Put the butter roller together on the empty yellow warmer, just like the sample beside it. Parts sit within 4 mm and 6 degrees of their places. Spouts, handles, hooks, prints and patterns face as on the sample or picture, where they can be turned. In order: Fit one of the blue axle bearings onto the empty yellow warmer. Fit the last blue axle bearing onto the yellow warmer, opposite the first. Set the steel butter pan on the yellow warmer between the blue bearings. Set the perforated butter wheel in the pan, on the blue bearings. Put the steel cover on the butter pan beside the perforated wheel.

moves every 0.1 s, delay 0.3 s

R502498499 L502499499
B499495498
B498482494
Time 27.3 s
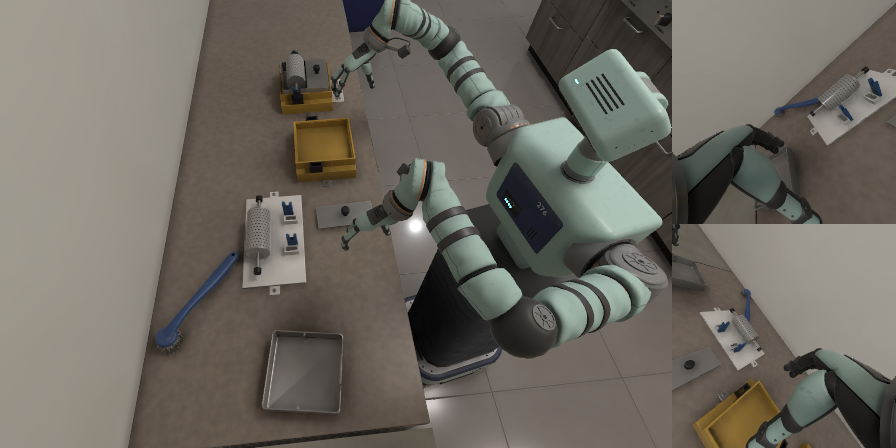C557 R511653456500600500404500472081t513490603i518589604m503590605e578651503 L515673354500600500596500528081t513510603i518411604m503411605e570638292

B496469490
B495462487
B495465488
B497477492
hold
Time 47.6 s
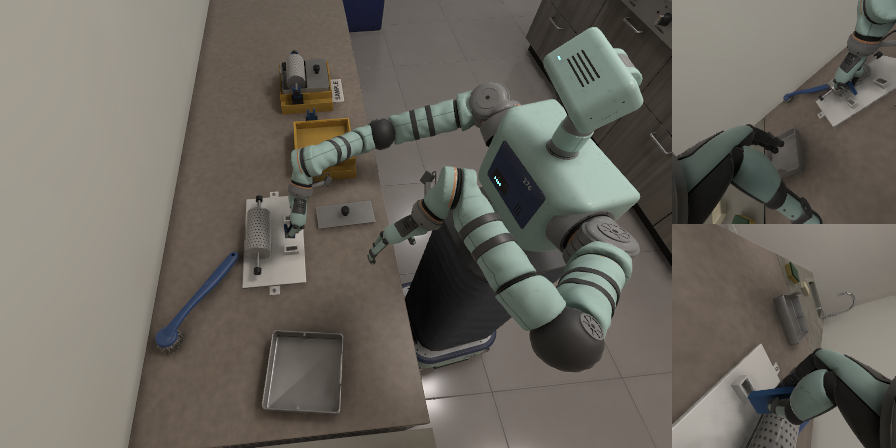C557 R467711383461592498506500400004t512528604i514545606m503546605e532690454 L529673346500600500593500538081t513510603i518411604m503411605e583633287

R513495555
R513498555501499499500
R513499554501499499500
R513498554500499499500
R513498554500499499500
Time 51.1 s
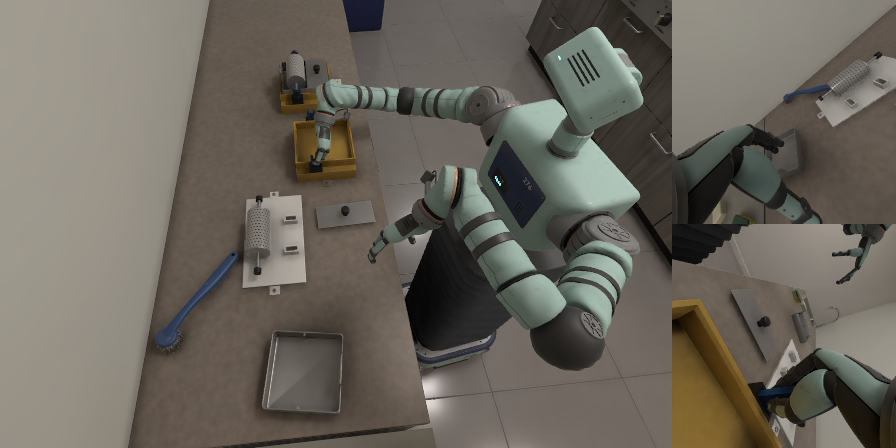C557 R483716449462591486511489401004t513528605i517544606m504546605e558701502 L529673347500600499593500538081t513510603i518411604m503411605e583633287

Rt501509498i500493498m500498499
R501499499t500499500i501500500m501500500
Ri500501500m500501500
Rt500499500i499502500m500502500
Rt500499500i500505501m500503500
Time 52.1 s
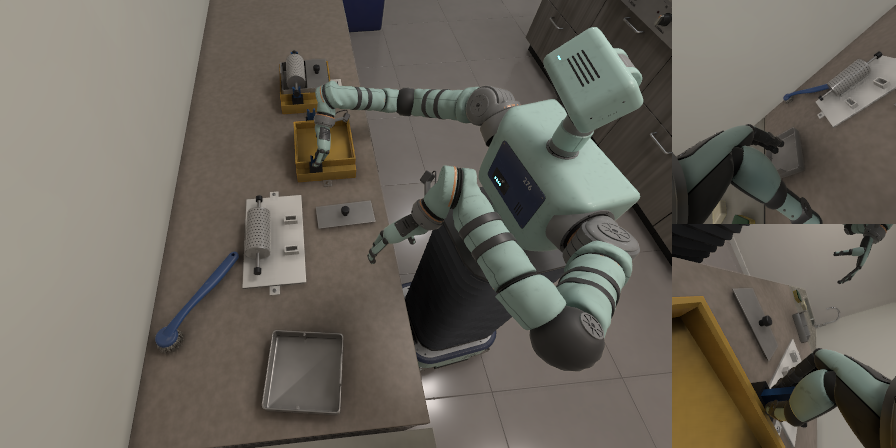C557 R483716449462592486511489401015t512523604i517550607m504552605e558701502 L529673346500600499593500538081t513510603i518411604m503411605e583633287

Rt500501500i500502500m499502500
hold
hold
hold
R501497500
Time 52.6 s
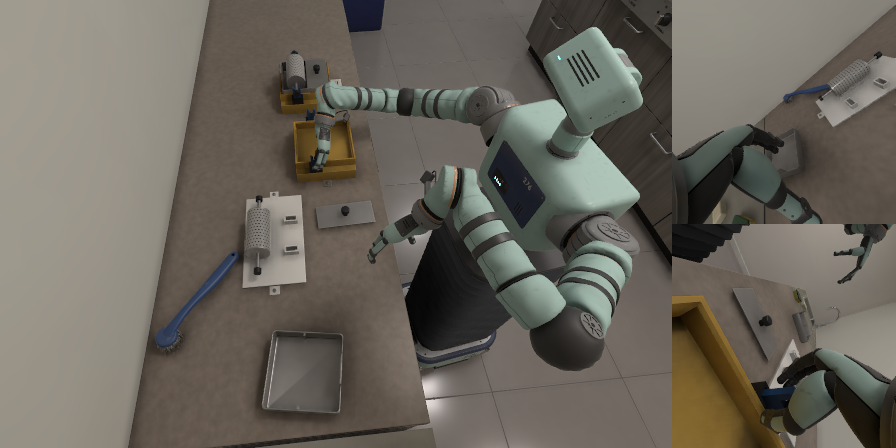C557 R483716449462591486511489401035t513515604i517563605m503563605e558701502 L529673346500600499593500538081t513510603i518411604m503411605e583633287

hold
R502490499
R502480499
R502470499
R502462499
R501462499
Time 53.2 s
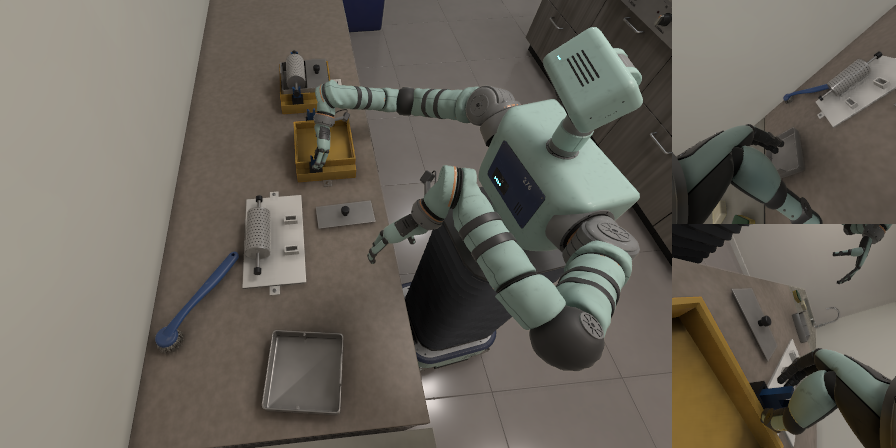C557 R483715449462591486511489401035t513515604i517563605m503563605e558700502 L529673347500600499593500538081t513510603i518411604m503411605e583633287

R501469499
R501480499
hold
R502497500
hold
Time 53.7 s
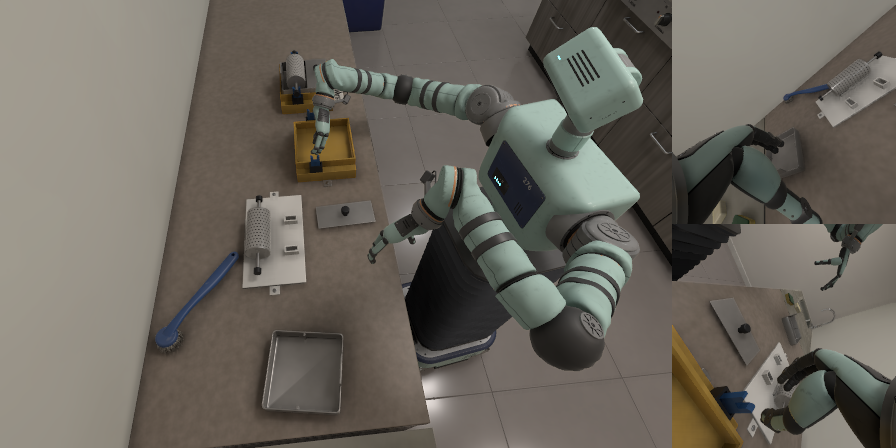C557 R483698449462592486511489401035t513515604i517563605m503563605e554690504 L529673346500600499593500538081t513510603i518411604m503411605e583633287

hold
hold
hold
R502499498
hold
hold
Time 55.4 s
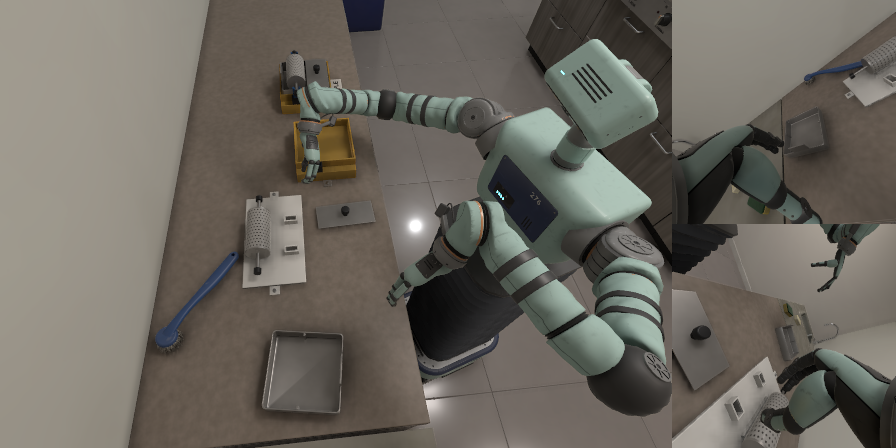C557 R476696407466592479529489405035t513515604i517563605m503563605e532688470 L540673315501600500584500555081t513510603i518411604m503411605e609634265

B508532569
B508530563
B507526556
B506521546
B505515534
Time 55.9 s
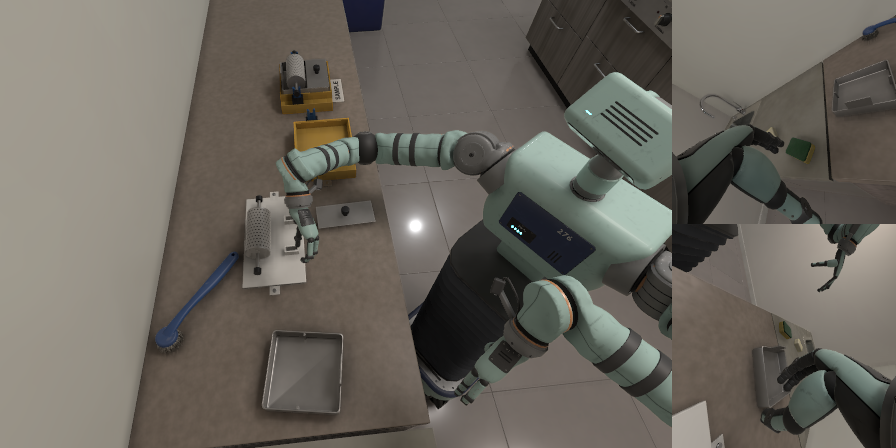C557 R480696347473592470554489417035t513515604i517563605m503563605e517688425 L567673276500600500566500575081t513510603i518411604m503411605e645633247

B503509520
hold
hold
hold
hold
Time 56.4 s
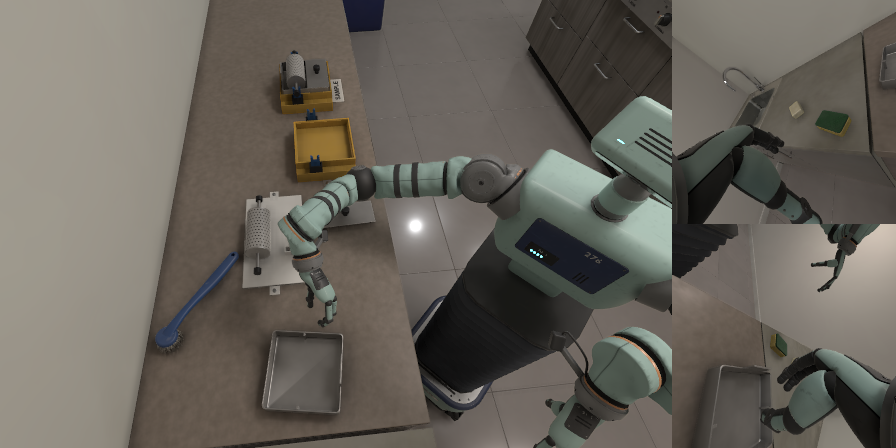C557 R488695318477592467565489424035t513515604i517563605m503563605e515688405 L584673259500600500555500583081t513510603i518411604m503411605e661633242

hold
hold
hold
hold
hold
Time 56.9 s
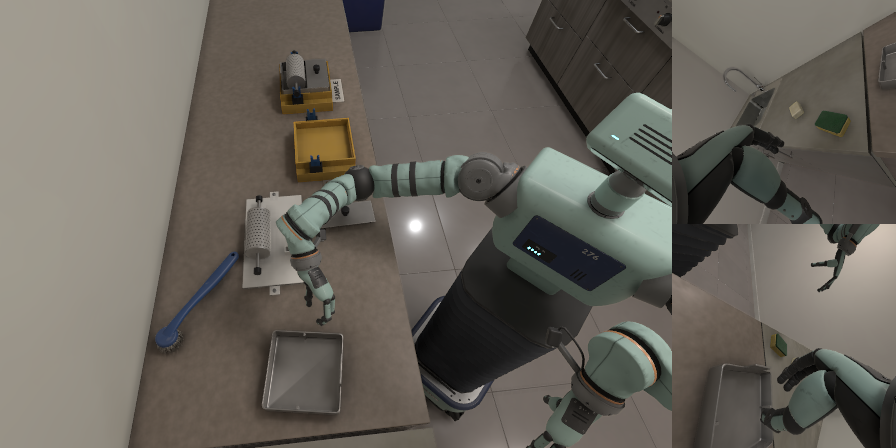C557 R487696319477591467565489424035t513515604i517563605m503563605e515688405 L583673261501600500555500583081t513510603i518411604m503411605e661633242

hold
R504500494504495501500
R509501486508489502500
R512502479511484503500
R515503474513481503500
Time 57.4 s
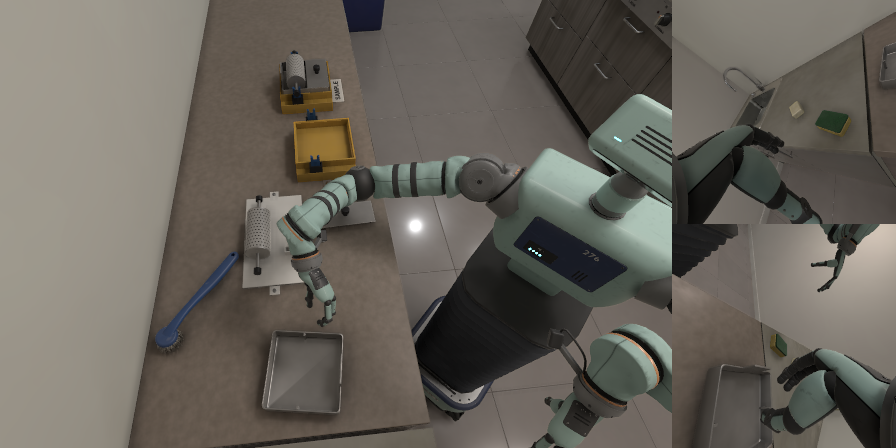C557 R487696319477591467565489424035t513515604i517563605m503563605e515688405 L583673261501600500555500583081t513510603i518411604m503411605e661633242

R516503472514479504500
R516504473515479504500
R516504474515479504500
R516505475514479505500
R515510478513480505500
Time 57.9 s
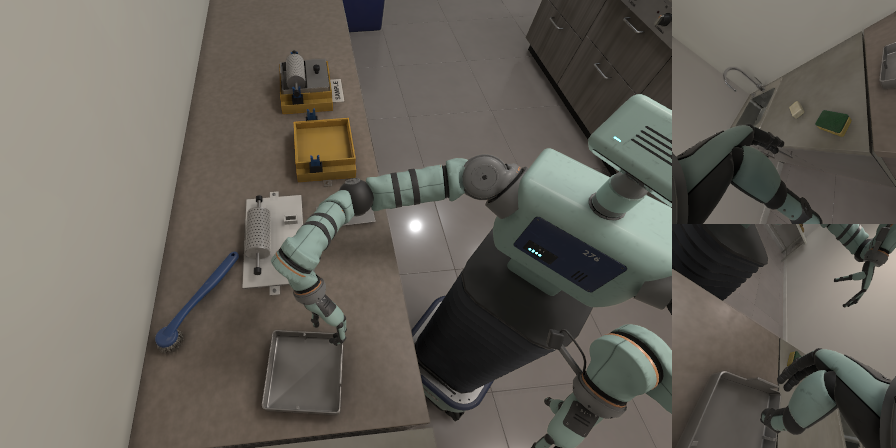C557 R494699306481597482587509451035t513515604i517563605m503563605e511679380 L583673260501600500555500583081t513510603i518411604m503411605e661633242

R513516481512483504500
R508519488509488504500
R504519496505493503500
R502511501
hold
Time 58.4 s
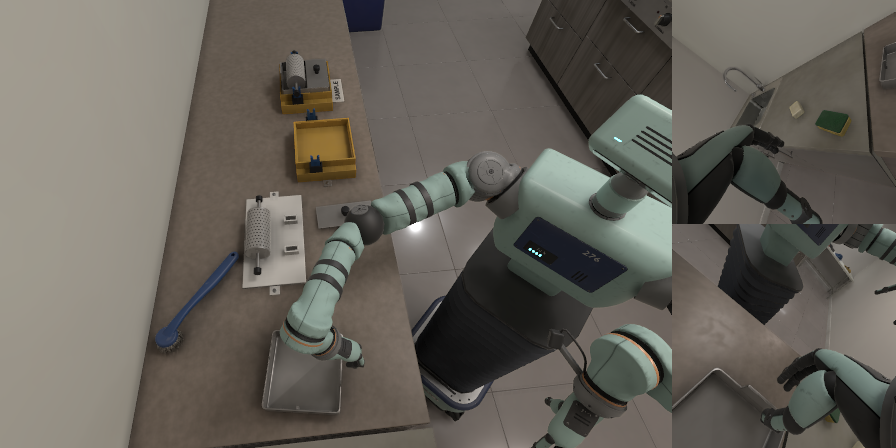C557 R500705295478597499597522487035t513515604i517563605m503563605e516673360 L583673261501600500555500583081t513510603i518411604m503411605e661633242

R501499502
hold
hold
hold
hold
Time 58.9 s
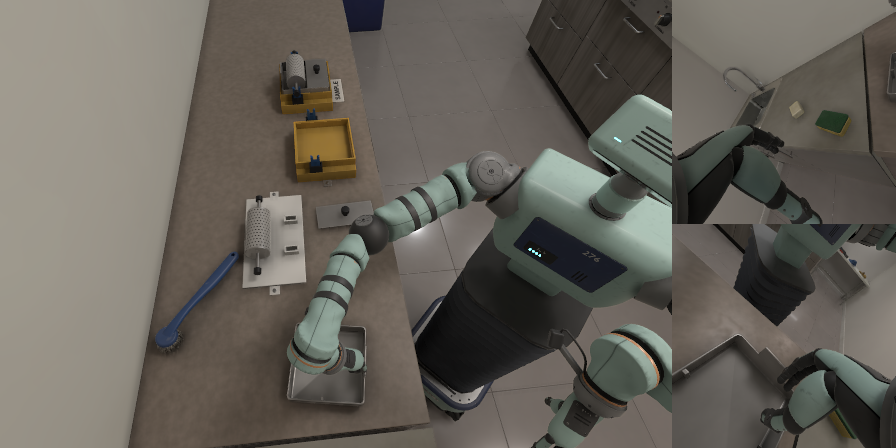C557 R501710294475597502597525494035t513515604i517563605m503563605e518675357 L583673261501600500555500583081t513510603i518411604m503411605e661633242

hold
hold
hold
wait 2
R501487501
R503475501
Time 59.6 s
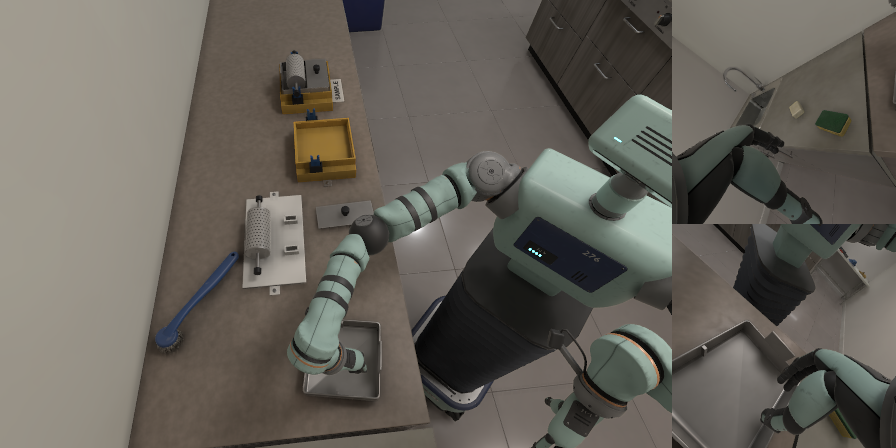C557 R501710294475597501597525494035t513515604i517563605m503563605e518675357 L583673261501600500555500583081t513510603i518411604m503411605e661633242

R512470504
R523473508
R534486512
R542502514
R540514513500501499500e496519516
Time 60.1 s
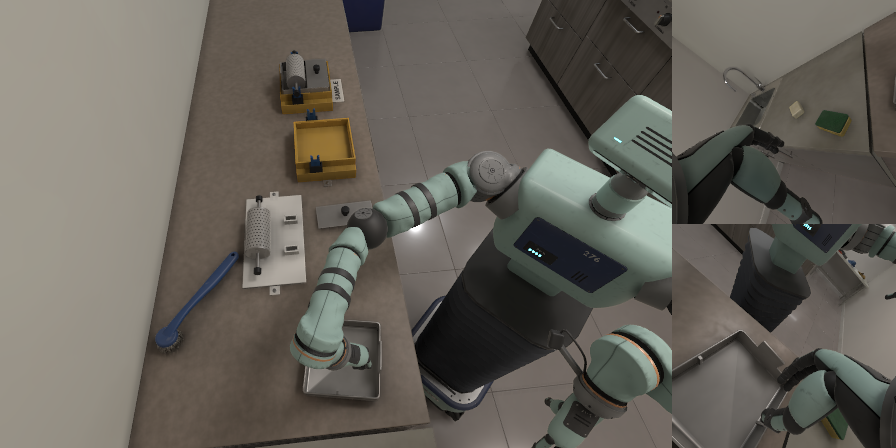C557 R504701295475597501597525494035t513515604i517563605m503563605e516670358 L583673260501600500555500583081t513510603i518411604m503411605e661633242

R533520511e499523512
R521522507e502523506
R510520503
R504512501
R501504501
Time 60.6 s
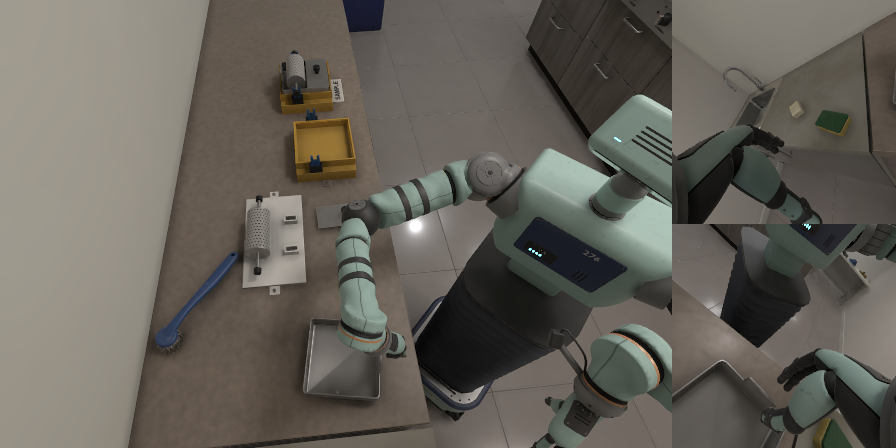C557 R523705301474597501596526493035t513515604i517563605m503563605e513675368 L583673261501600500555500583081t513510603i518411604m503411605e661633242

hold
hold
R501509500500501501500t500502500i500498500m500497500
R501521500t500505500i500496500m500495500
R501525500i500496500m500495500
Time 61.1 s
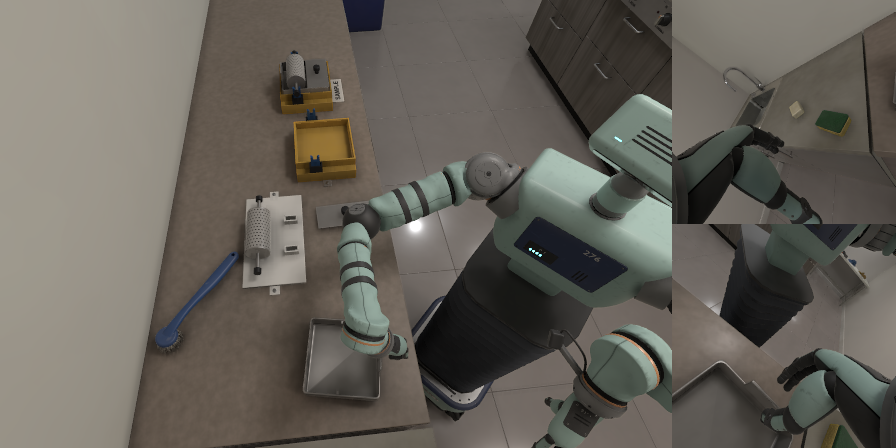C557 R524710301475597502597525493035t513515604i517563605m503563605e514680369 L583673261501600500555500583081t513510603i518411604m503411605e661633242

R501525500t500504500i500496500m500495500
R501521501t500503500i500496500m500495500
R501515501500500500500t500503500i500496500m500495500
R501508501t499503500i500496500m500495500
Rt499503500i500496500m500495500
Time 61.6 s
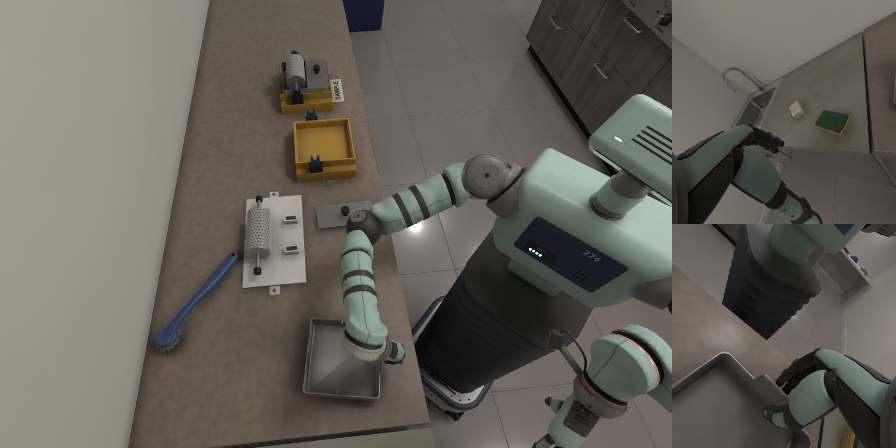C557 R524722301475597502596525492024t513520604i517558605m503556605e516688369 L583673260501600500555500583081t513510603i518411604m503411605e661633242

Rt500503500i500496500m500495500
Rt500504500i500496500m500494500
Rt500504500i500496500m500494500
Rt500504500i500496500m500500499
Rt500504500i500496500
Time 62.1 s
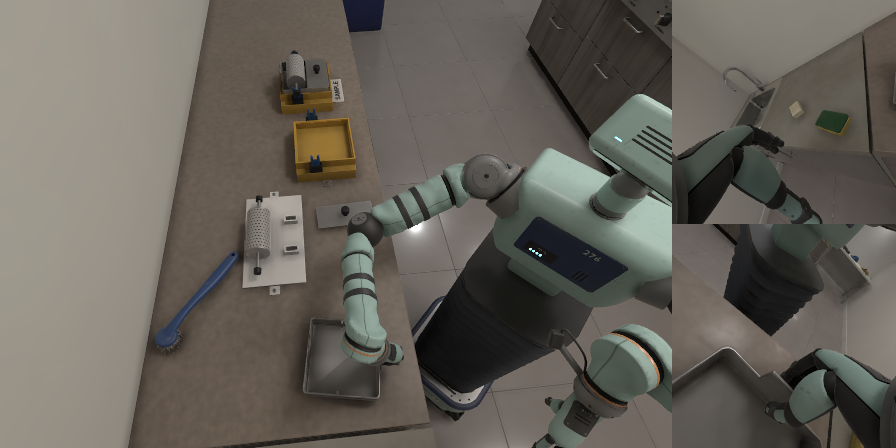C557 R524726301475597502596525492013t513525604i517552605m503549606e517691370 L583673261501600500555500583081t513510603i518411604m503411605e661633242

Rt500504500i501495500
Rt500504500i500495500
Rt500499500i500495500
Rt501508497i499495497m501498499
Rt502518493i499489494m501494498
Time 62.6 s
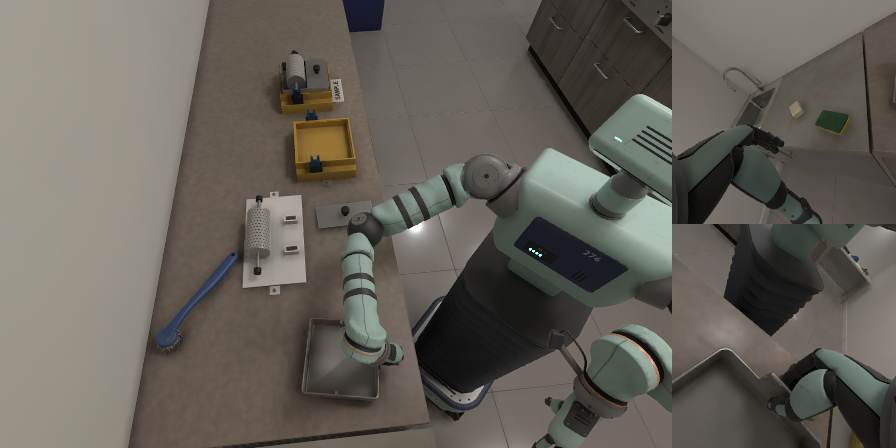C557 R524726301475597502596525492005t513530604i518546606m503548605e517691370 L583673260501600500555500583081t513510603i518411604m503411605e661633242

Rt503526488i499485491m501492496
Rt503523489m500494497
hold
R502497501
R502488501
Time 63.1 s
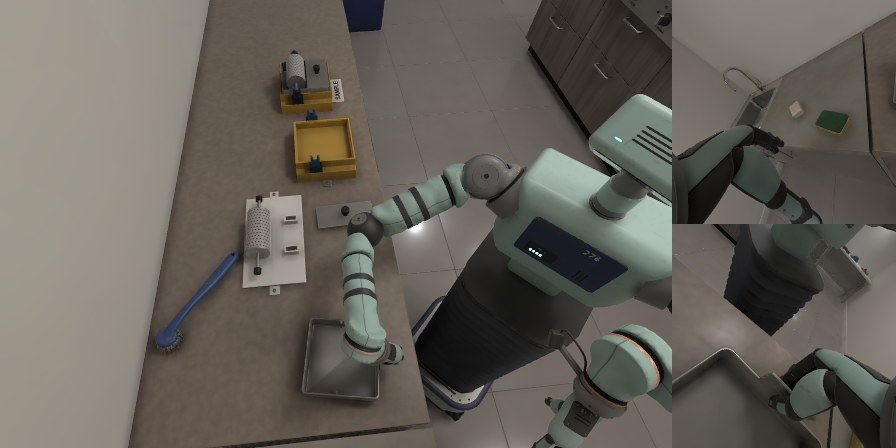C557 R524726301475597502596525492000t513533604i517545605m504545604e517691370 L583673260501600500555500583081t513510603i518411604m503411605e661633242

R501477500500501500500
R501468500500506501500
R501465501500511501500
R502466501500514501500e495483501
R502469500500516500500
R501472500500518501500
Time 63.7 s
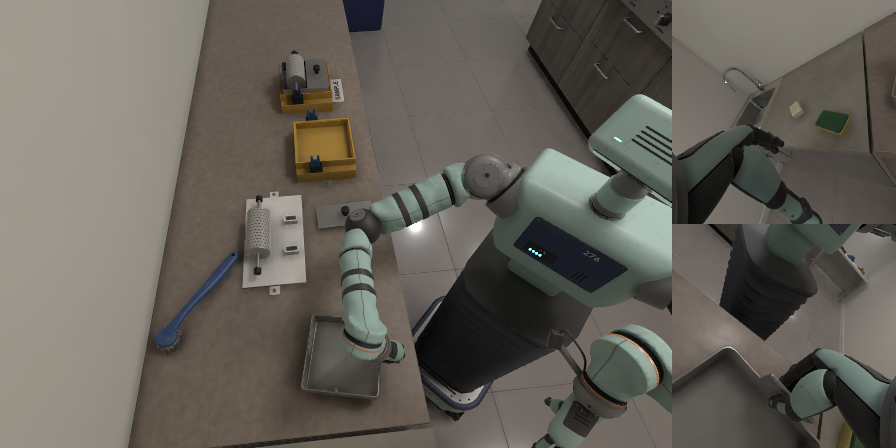C557 R524716301475597504596525486000t513533604i517545605m504546604e514683370 L583673260501600500555500583081t513510603i518411604m503411605e661633242

R500474500500518501500
R500475500500518501500
R501475500501518501500
R502478500501515501500
R502484500500511501500
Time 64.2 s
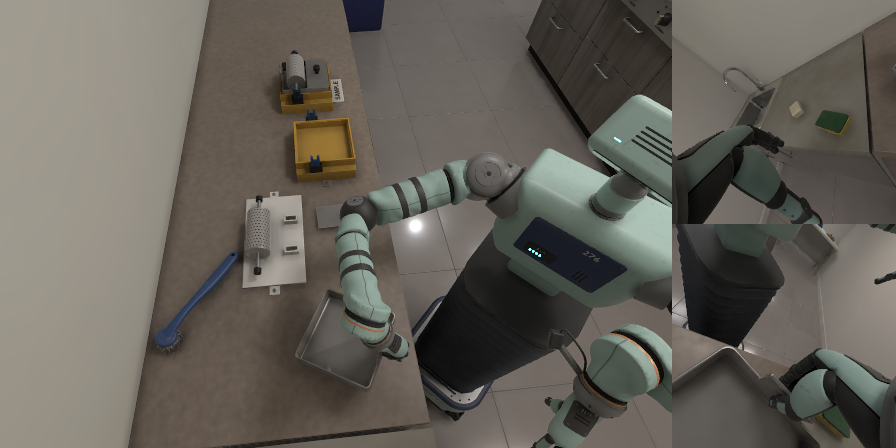C557 R524702301477597510588525460000t513533604i517545605m504546604e512676372 L583673261501600500555500583081t513510603i518411604m503411605e661633242

R501491500500506500500
R501495501t502522490
hold
R501498501501500502500
hold
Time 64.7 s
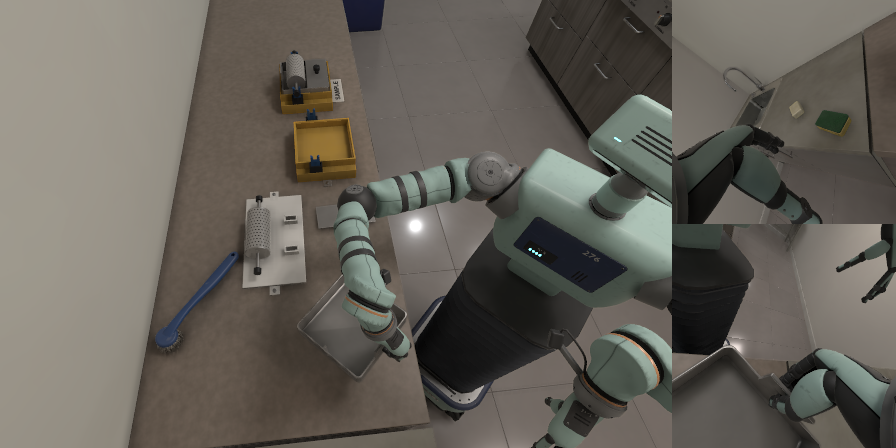C557 R524694301481597516576525440000t513533604i517545605m503546604e511670374 L583673261501600500555500583081t513510603i518411604m503411605e661633242

R502497500
B497495493
B492485479
B486473464
B480464451
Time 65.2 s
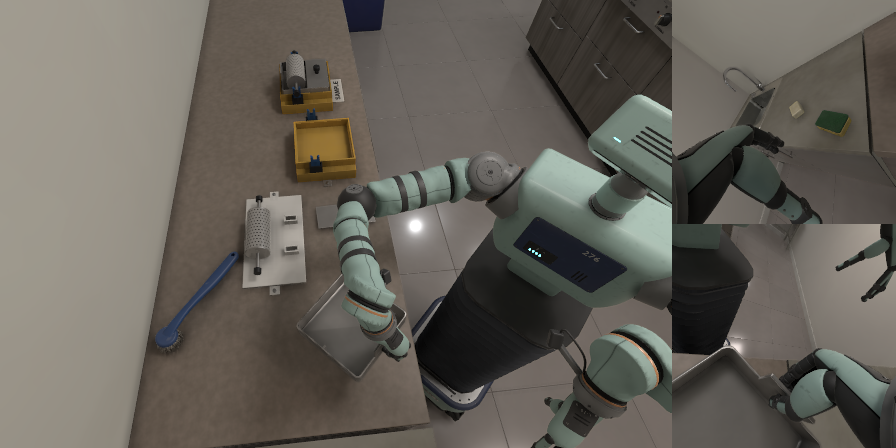C557 R524694301480597516575526439000t513532604i517545605m503546604e511669374 L583673261501600500555500583081t513510603i518411604m503411605e661633242

B475457440
B472452433
R503497503 B471449431
B471451432
B473455436
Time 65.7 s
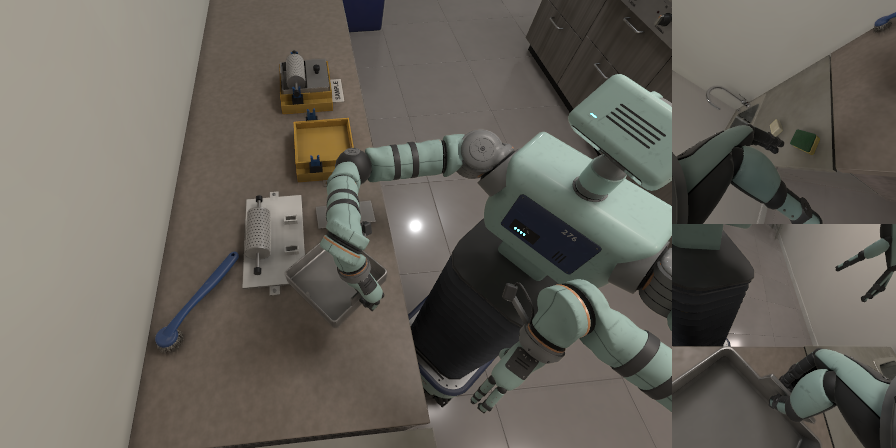C557 R511694335483597519566526429001t513532604i517545605m503546604e510669411 L564673286501600500567500574081t513510603i518411604m503411605e637632257

B477461445
B483469457
B489479471
B495490487
hold
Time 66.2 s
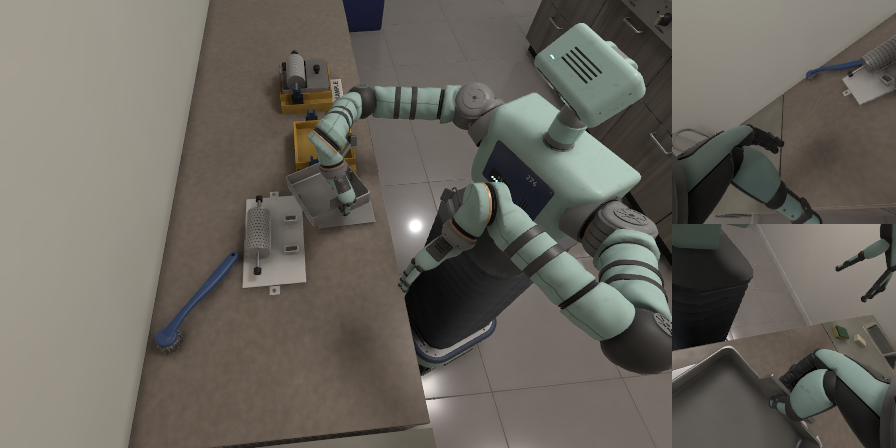C557 R503693400488597522545525414000t513532604i517545605m503546604e521669473 L541673339500600499584500554081t513510603i518411604m503411605e603633291

hold
hold
hold
hold
hold
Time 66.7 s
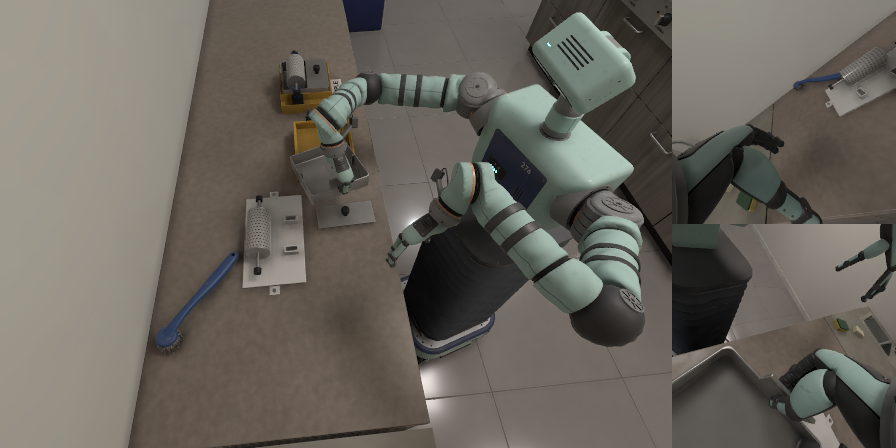C557 R502694407489597523542526413001t513532604i517545605m503546604e523669478 L538673345500600500586500551081t513510603i518411604m503411605e601634295

hold
Rt501522490i500484493m500493497
hold
hold
R499497505501505501500
